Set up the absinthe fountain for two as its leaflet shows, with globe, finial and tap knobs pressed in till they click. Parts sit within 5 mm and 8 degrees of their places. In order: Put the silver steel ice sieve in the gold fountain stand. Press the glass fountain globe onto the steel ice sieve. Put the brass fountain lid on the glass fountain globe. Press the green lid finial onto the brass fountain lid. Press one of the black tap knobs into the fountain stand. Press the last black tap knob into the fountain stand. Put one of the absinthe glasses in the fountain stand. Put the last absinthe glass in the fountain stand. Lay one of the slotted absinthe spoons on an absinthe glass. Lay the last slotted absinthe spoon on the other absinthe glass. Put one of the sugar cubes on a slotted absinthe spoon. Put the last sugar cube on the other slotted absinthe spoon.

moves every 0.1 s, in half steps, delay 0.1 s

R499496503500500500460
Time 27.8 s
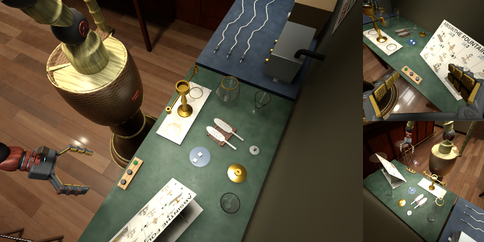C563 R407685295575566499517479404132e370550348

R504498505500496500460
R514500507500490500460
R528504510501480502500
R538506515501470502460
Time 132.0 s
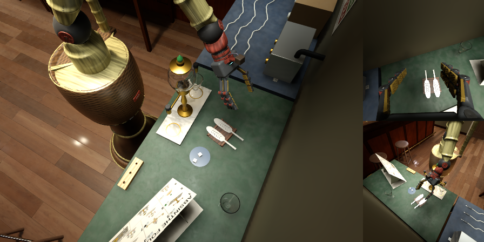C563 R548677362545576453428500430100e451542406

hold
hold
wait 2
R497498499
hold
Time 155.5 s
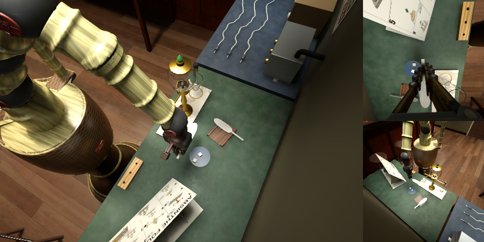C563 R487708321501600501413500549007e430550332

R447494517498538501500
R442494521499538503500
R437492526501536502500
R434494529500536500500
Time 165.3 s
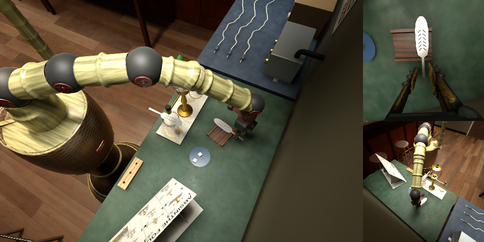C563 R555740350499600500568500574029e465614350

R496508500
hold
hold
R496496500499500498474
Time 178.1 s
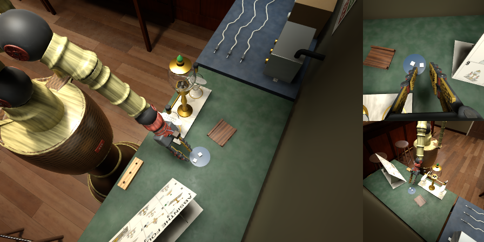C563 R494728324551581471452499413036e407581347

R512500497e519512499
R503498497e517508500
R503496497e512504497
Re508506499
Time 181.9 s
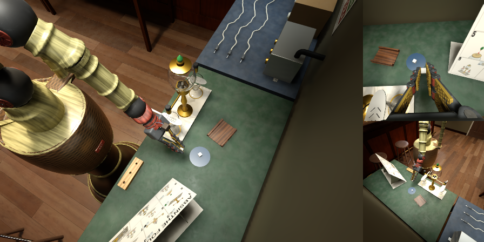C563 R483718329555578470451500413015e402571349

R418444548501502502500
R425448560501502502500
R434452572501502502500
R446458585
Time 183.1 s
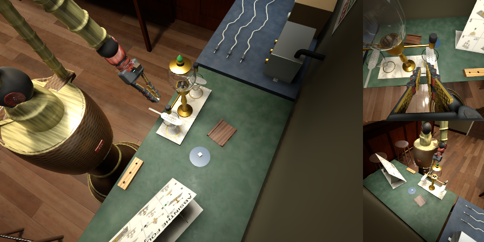C563 R460697383554578468449500414015e387549375

R551498598497498493500
R555500594497498493500
R555498594497498493500
R555498594497498493500
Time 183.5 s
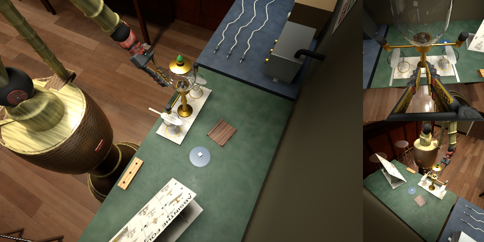C563 R472697404557575466450499413015e394554388

R556500592496498491500
R560504579498496490500
R565508560499496492500
R562512525
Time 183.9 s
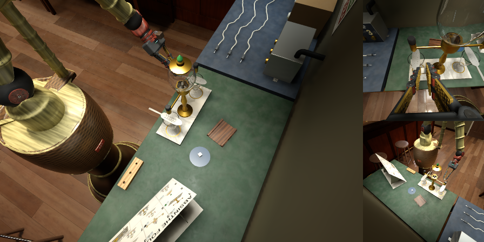C563 R486699424562570464451499413015e402564403

R553514493
R537510481
R522504485
R507500491
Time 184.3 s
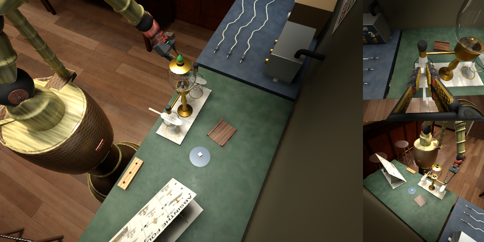C563 R495701422563570465451500413015e407568403

hold
R497498499
hold
hold
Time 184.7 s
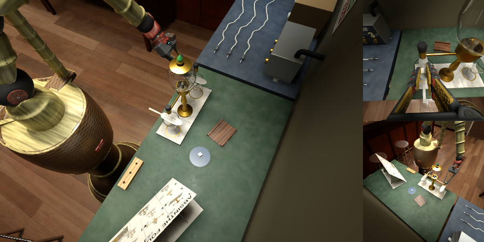C563 R496702422563570465451500413015e408568403

hold
hold
hold
R506502493
R516506487
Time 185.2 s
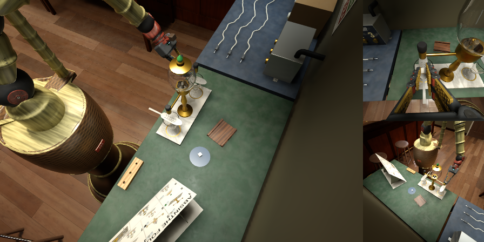C563 R496702422563570465451500413015e408568402

R522512485
R523510487499500498500
R515508490
R510508492
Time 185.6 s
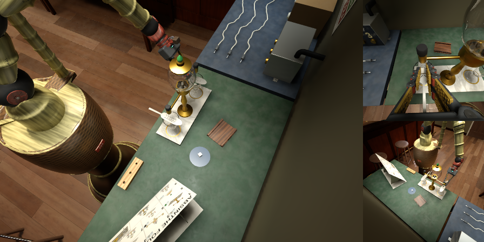C563 R500705419563569465451500413015e411571402

R506506493
R506504493
hold
hold
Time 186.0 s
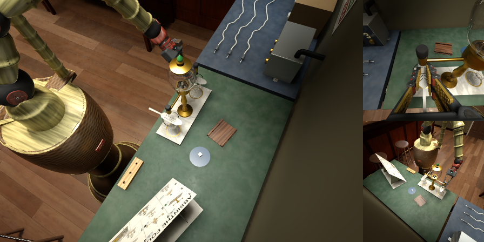C563 R503707418563569465451500413015e413573402

hold
R496496500500500500513
R497496499
hold
hold
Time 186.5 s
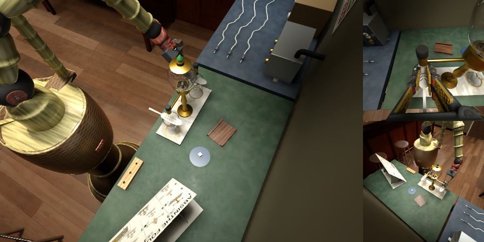C563 R503707418563569465451500413016e413573402

hold
hold
hold
hold
R481486508
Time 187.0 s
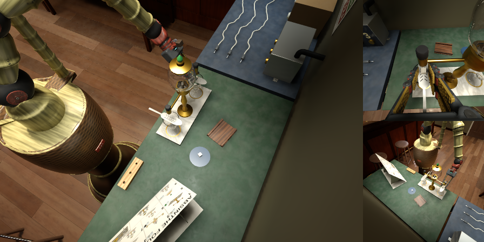C563 R503707418563569465451500413028e413573402

R466476516
R450460525
R442450528500500500508
R453426523499498498500
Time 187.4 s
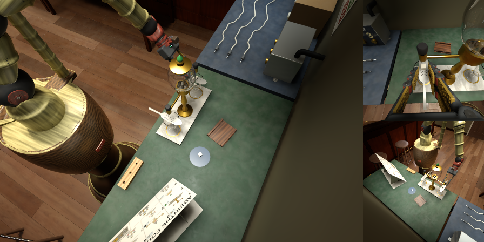C563 R497703421563569465452500413028e409569403

R471408514497494499500
R489392505499492498500
R499386498498492496500
R500382496496492495500
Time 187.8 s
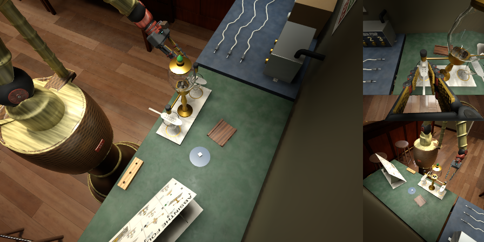C563 R490686425566568467455500411029e399557398

R501382497496492495500
R502384495498490494500
R503386486498488494500
R508390471498484494500
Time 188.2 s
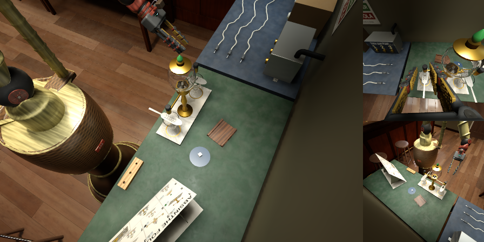C563 R491662424570565471462500408036e390545388

R511396459498480496500
R516410439498474496500
R520424423499470498500
R525446408500466500500
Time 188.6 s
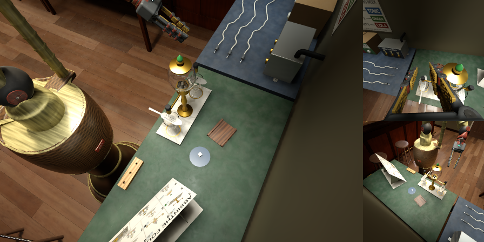C563 R494641416576563481476500403036e379534372

R527462403500464500500
R526482399501462502500
R525490397499464503500
R527496396499464503500
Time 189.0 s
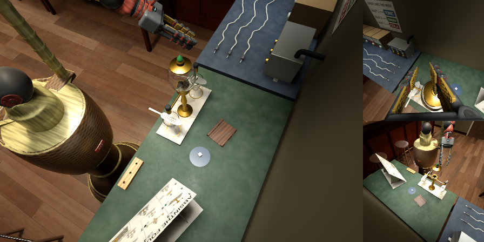C563 R500633396578563502502500400036e369530357

R527498396500464504500
R524500395500464504500
R524502395498464505500
R524508395498466505500
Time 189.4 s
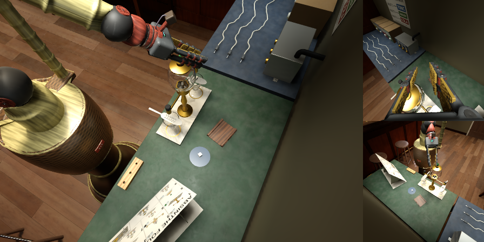C563 R506634374572566522529500404036e370530351

R525520397498466505500
R520540406497470503500
R516560416497474503500
R510578433499480503500
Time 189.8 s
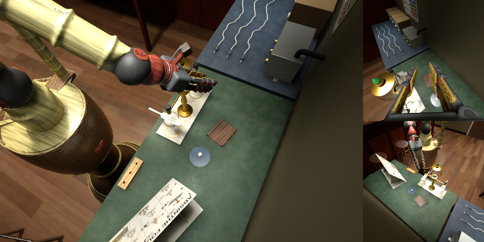C563 R512639353562569537552500414036e384533343

R505590448498486501500
R498600464500492500500
R496602474
R494606479499500498500
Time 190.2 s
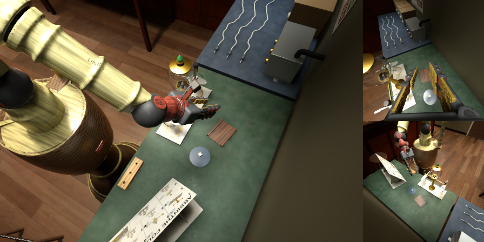C563 R514658341556570544562501421036e399542335

R492606480
R487606477
R484604476
R481604475
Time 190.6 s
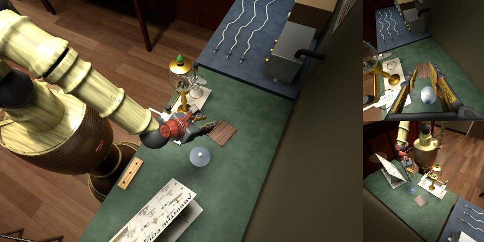C563 R513684336556570545562500422036e411557328

R479604474498504501500
R477604475499506498500
R475602476499506498500
R475600476499506498500
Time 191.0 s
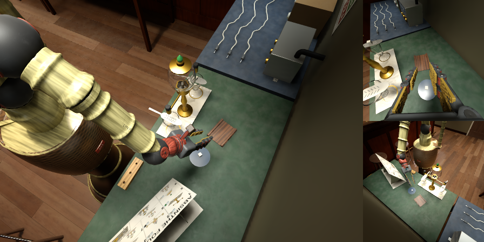C563 R509706331557570544561500421036e418572322

R475592476
R477578479500506500500
R482562483
R487540490
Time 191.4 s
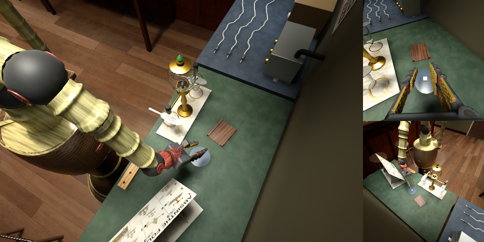C563 R506724326558569543559501419036e421583318

R491524493499502498500
R496508495
R495504498
R497498499
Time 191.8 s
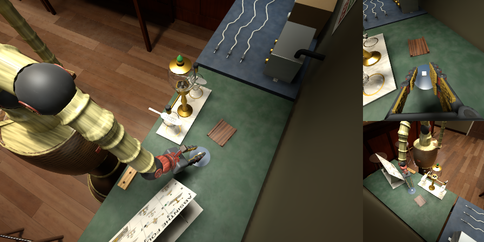C563 R504730325559569542558500418036e422588316

hold
hold
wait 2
R499514498500502500492
R500532500500504500500
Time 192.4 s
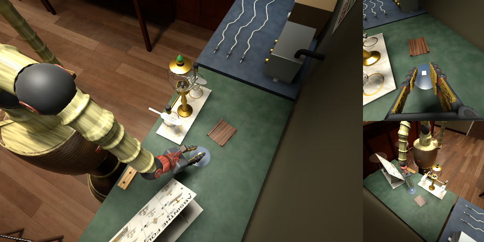C563 R504731325559569542558500418036e422588316

R501540502
R505534502
R503528503
R502520504
